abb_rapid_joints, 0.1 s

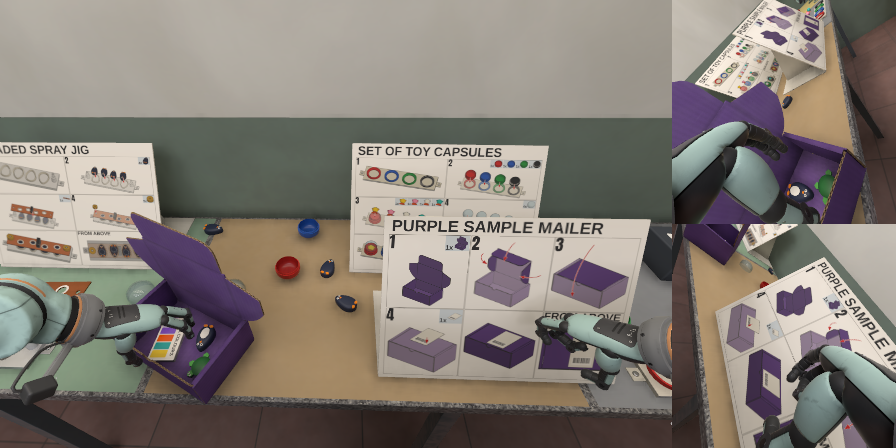R joints 7 53 3 131 95 -93 22, 380 -268 954, 2 2 -100, 74 67 3, 28, tips 13 11 91, 13 67 92, 5 37 62. L joints -22 80 10 131 99 -52 -3, 323 327 931, 3 -3 -100, -71 71 -4, 66, tips 12 0 104, 18 -78 105, 3 -78 105. Torso joints 273. Base. Camera 127 14 1407, 73 12 -67, 15 -99 -1
T_ROB_R: MoveAbsJ [7.5,53.0,3.1,130.9,94.7,-93.3,22.5], vmax, fine, tool0;
T_ROB_R: g_MoveTo 28.1;
T_ROB_R: Set_thumb [12.6,11.0,90.9];
T_ROB_R: Set_index [13.0,66.9,91.7];
T_ROB_R: Set_middle [5.3,36.6,62.4];
T_ROB_L: MoveAbsJ [-21.6,80.4,10.4,131.3,98.9,-52.4,-3.3], vmax, fine, tool0;
T_ROB_L: g_MoveTo 65.9;
T_ROB_L: Set_thumb [12.4,0.2,104.1];
T_ROB_L: Set_index [17.7,-78.1,105.5];
T_ROB_L: Set_middle [3.2,-78.4,105.0];
Set_torso [273.1];
Set_base [0.0,0.0,0.0];

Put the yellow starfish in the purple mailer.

T_ROB_R: MoveAbsJ [7.6,53.0,3.0,130.8,94.7,-93.3,22.5], vmax, fine, tool0;
T_ROB_R: g_MoveTo 27.8;
T_ROB_R: Set_thumb [12.0,11.1,90.8];
T_ROB_R: Set_index [12.7,67.0,91.7];
T_ROB_R: Set_middle [5.3,36.6,62.5];
T_ROB_L: MoveAbsJ [-21.4,80.5,10.2,131.2,98.9,-52.5,-3.3], vmax, fine, tool0;
T_ROB_L: g_MoveTo 65.8;
T_ROB_L: Set_thumb [12.6,-0.5,104.6];
T_ROB_L: Set_index [17.8,-78.9,104.9];
Set_base [-0.8,-63.2,1.1];
